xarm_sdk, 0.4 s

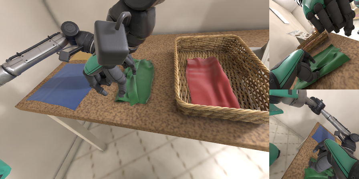R 384 182 886, -1 -1 -100, -14 99 -1, 18, tips 15 24 124, 15 70 125, 6 43 74, -10 40 66, -22 39 60. L 525 207 830, 6 -34 -94, -14 93 -34, 18, tips 15 -24 124, 15 -70 125, 6 -44 74, -10 -40 66, -21 -39 59. Base. Head 22 28. Camera 244 34 1093, 59 33 -74, 35 -93 -14
right.set_servo_cartesian([383.6, 182.0, 886.2, -179.6, -0.4, -171.8])
right.set_gripper_position(161)
right.move_thumb(14.9, 23.5, 124.1)
right.move_index(15.0, 70.2, 125.3)
right.move_middle(6.2, 43.3, 73.6)
right.move_ring(-9.9, 40.3, 66.3)
right.move_little(-21.5, 39.4, 59.7)
left.set_servo_cartesian([524.8, 206.8, 830.3, -159.9, 0.3, -171.0])
left.set_gripper_position(162)
left.move_thumb(14.8, -23.7, 124.3)
left.move_index(14.8, -70.5, 125.2)
left.move_middle(6.4, -43.7, 73.9)
left.move_ring(-9.7, -40.4, 65.8)
left.move_little(-21.4, -39.0, 59.3)
base.move(0.0, 0.0, 0.0)
head.move(22.1, 28.0)

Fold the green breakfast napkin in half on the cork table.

right.set_gripper_position(156)
right.move_thumb(14.5, 24.0, 123.8)
right.move_index(14.8, 69.8, 125.2)
right.move_middle(6.3, 43.5, 73.7)
right.move_ring(-10.0, 40.7, 65.8)
right.move_little(-21.5, 39.5, 59.5)
left.set_servo_cartesian([526.1, 194.5, 826.4, -159.9, 0.3, -171.1])
left.set_gripper_position(157)
left.move_thumb(14.5, -23.9, 124.3)
left.move_index(14.7, -70.1, 125.2)
left.move_middle(6.4, -43.9, 74.1)
left.move_ring(-9.7, -40.5, 66.0)
left.move_little(-21.1, -39.0, 59.4)
